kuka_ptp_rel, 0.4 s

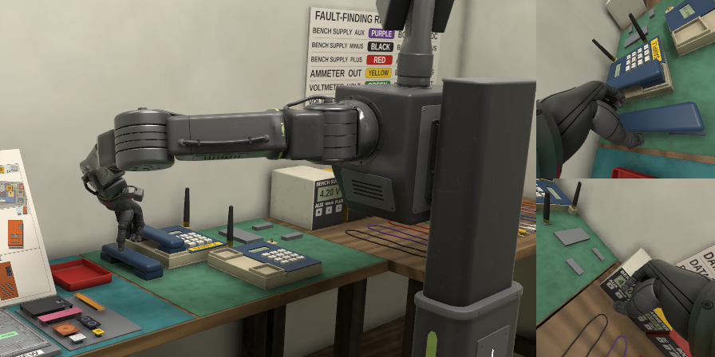R joints 137 84 -142 136 62 -56 50, 426 -281 167, 1 0 -100, 99 17 1, 12, tips 13 22 105, 13 57 106, 6 36 62, -8 34 56, -18 33 50. L joints 86 62 -107 85 121 -44 -55, 538 300 60, 0 1 -100, -50 87 1, 60, tips 13 -3 104, 18 -76 106, 3 -76 105, -10 -76 102, -23 -78 91. Torso joints 698. Base. Camera -717 1119 526, 70 -68 -21, -69 -72 5

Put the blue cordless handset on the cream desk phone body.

R: PTP_REL {A1 -0.01, A2 -0.05, A3 0.00, A4 -0.03, A5 0.01, A6 0.02, A7 0.02}
R: GRIP(11.3)
L: PTP_REL {A1 8.09, A2 2.13, A3 -10.67, A4 12.08, A5 -39.47, A6 9.07, A7 61.04}
L: GRIP(60.2)
